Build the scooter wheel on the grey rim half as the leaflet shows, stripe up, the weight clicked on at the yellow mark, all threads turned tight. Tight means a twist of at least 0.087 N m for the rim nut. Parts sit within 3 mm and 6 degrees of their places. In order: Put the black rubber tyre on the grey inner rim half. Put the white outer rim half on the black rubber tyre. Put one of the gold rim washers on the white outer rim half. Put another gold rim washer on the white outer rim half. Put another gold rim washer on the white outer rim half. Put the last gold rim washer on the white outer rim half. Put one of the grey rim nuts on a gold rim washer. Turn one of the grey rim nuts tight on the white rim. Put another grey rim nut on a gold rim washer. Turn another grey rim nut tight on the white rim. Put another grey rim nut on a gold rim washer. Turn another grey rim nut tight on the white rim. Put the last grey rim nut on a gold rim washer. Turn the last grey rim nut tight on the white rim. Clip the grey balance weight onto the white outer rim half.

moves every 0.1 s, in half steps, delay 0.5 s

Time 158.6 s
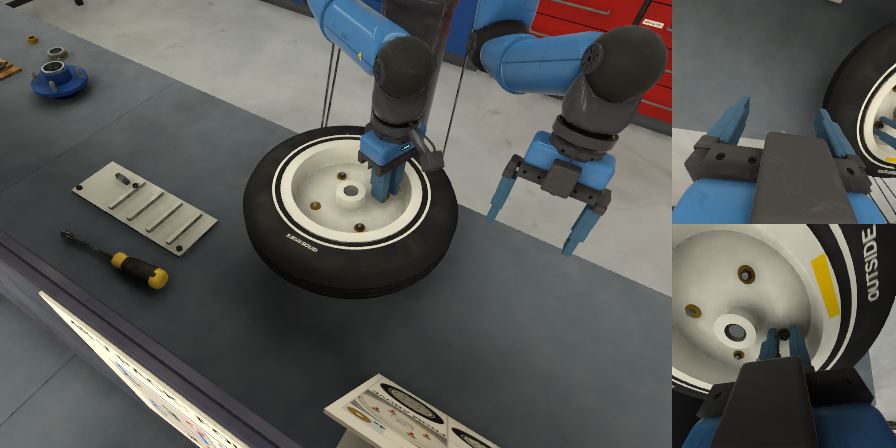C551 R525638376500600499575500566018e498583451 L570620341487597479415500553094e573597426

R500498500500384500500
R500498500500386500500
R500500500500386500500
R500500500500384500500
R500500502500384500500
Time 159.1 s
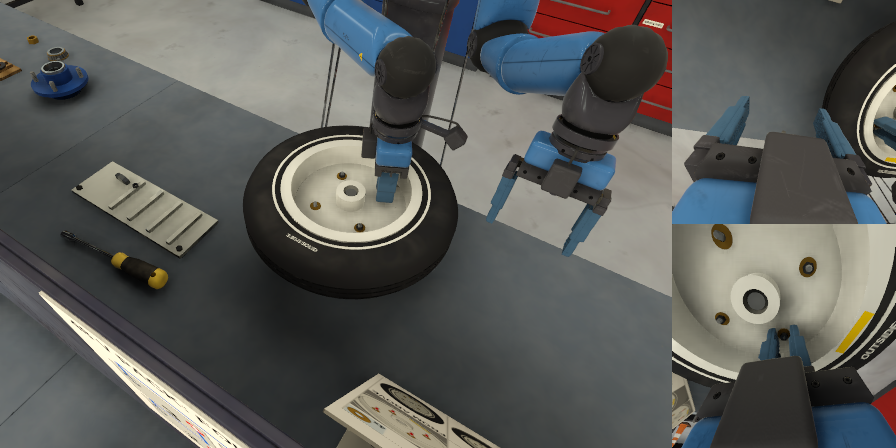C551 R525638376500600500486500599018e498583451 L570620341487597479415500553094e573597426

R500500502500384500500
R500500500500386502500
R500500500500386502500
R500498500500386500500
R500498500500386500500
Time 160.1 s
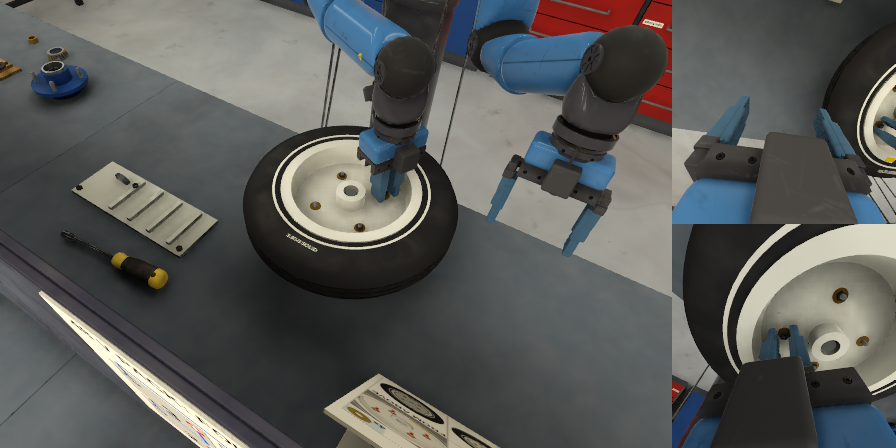C551 R525638376500600500420500441018e498583451 L570620341487597479415500553094e573597426

R500500500498384500500
R500500502498386500500
R500500502500386502500
R500500500500392502482
R500500500500432500500
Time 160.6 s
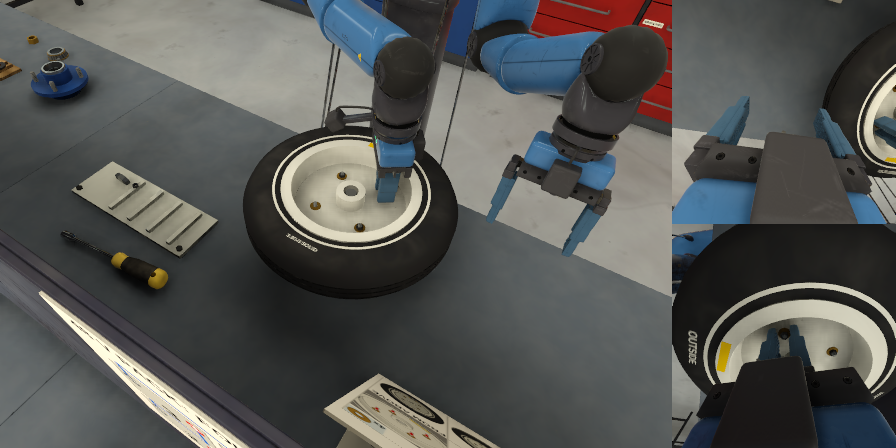C551 R525638376500600500527500404018e498583451 L570620341487597479415500553094e573597426

hold
hold
R500498500500500500500
hold
R500498500500508500500
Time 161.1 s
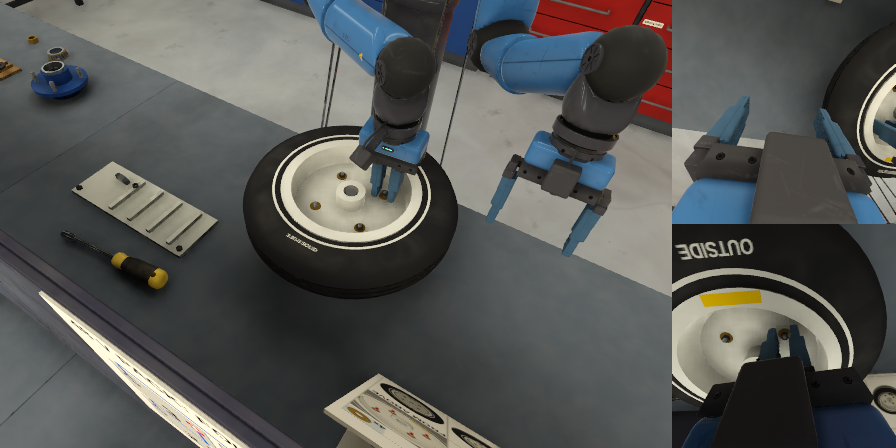C551 R525638376500600500594500465016e498583451 L570620341487597479415500553094e573597426

R500498500500548500500
R500498500500592500500
R500498500500612500500
R498498500500616500500
R498500500500616500500
R498500500500614500500
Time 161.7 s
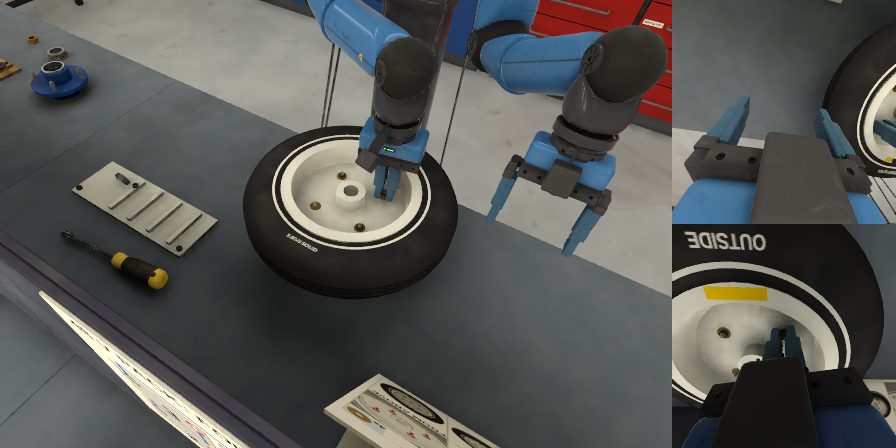C551 R525638376500600500591500459009e498583451 L570620341487597479415500553094e573597426

R498500500500614500500
R500500500500616500500
R500500502500616500500
R500500502500614500500
R498500502500614500500
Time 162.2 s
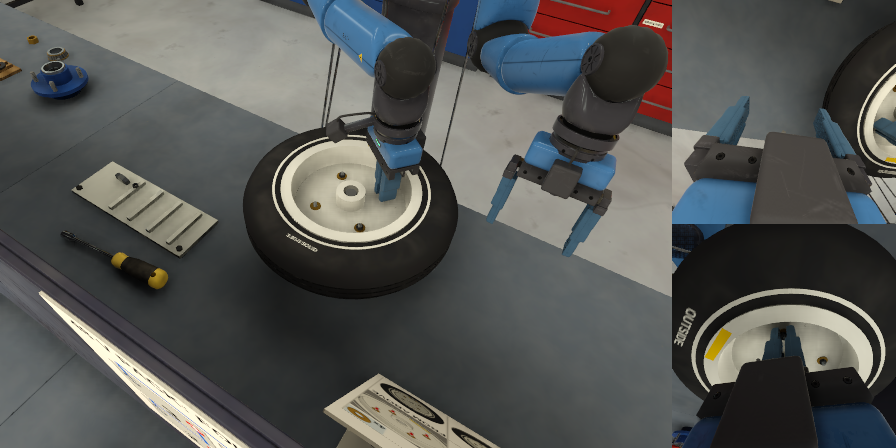C551 R525638376500600500510500401009e498583451 L570620341487597479415500553094e573597426

R498500502500616500500
R498500502500616500500
R500500502500614500500
R500500502500614500500
R500500502500614498500
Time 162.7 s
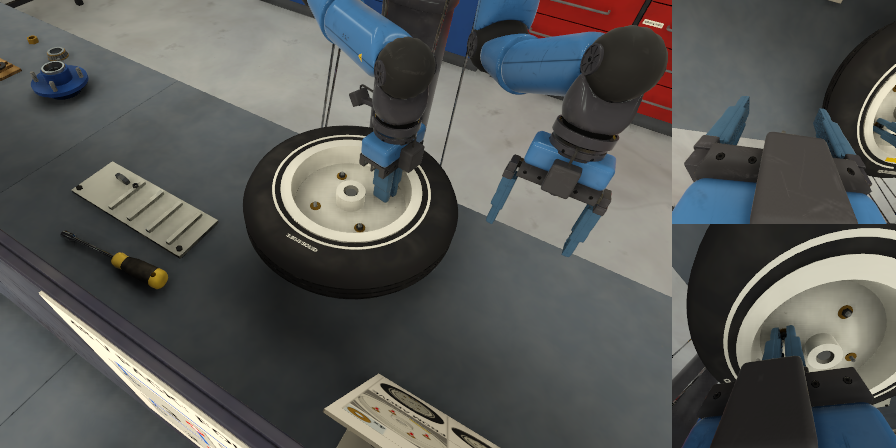C551 R525638376500600500417500445009e498583451 L570620341487597479415500553094e573597426

R500500502500616498500
R500500502502616500500
R500500502502616500500
R500500500500616500500
R500500500500614500500
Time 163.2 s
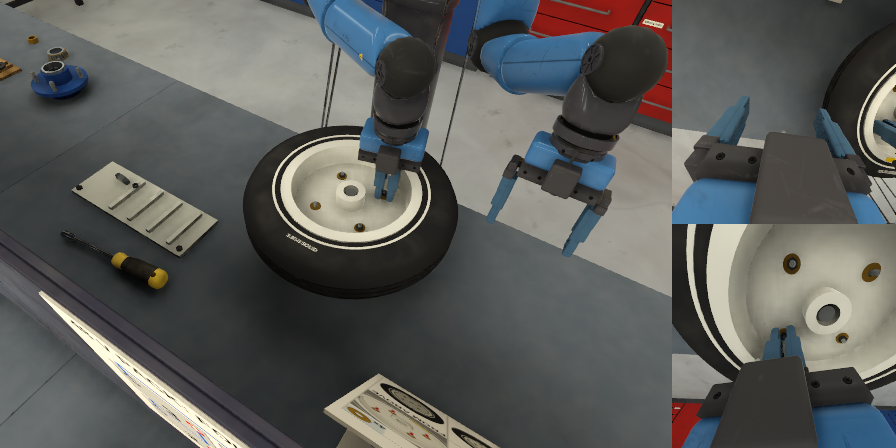C551 R525638376500600499412500548009e498583451 L570620341487597479415500553094e573597426

R500500500500614500500
R500500500500614500500
R500500500498608500500
R500500500498568500500
hold
